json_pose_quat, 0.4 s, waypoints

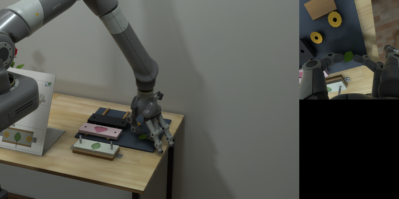R 592 -196 785, 0 0 -100, -22 -98 0, 22, tips 0 -25 158, 30 108 170, 0 20 160, -30 103 172. Camera -827 -979 1801, 78 42 -47, 48 -88 2
{"arm": {"position": [0.592, -0.196, 0.785], "rotation": [0.002, -0.994, 0.108, 0.000], "gripper": 0.022, "thumb": [0.000, -0.025, 0.158], "index": [0.030, 0.108, 0.170], "middle": [0.000, 0.020, 0.160], "ring": [-0.030, 0.103, 0.172]}}

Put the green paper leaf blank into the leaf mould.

{"arm": {"position": [0.584, -0.190, 0.841], "rotation": [0.001, -0.978, 0.208, 0.003], "gripper": 0.007, "thumb": [0.000, -0.022, 0.156], "index": [0.030, 0.102, 0.173], "middle": [0.000, 0.015, 0.158], "ring": [-0.030, 0.100, 0.173]}}
